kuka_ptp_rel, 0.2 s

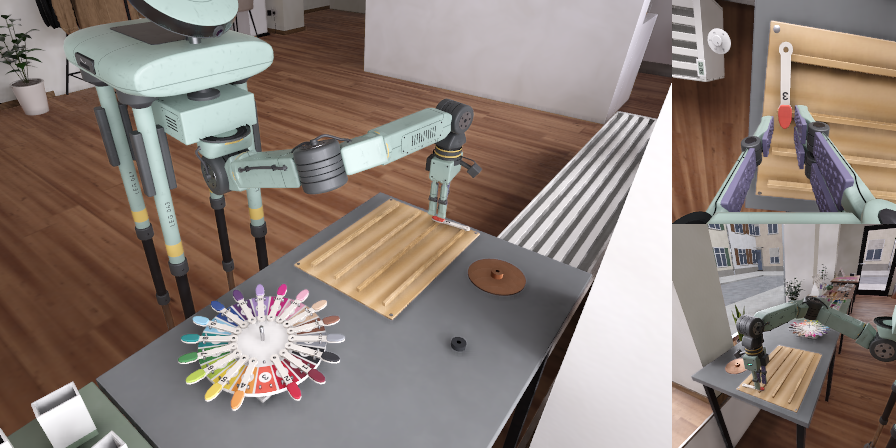R joints 3 110 -88 88 -70 93 71, 626 371 51, 0 -1 -100, 25 -97 1, 24. Torso joints 552. Base. Camera 1204 -535 690, -61 57 -55, 68 73 -1

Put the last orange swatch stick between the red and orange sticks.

PTP_REL {A1 -0.06, A2 -0.18, A3 -0.18, A4 0.21, A5 -0.17, A6 -0.25, A7 0.19}
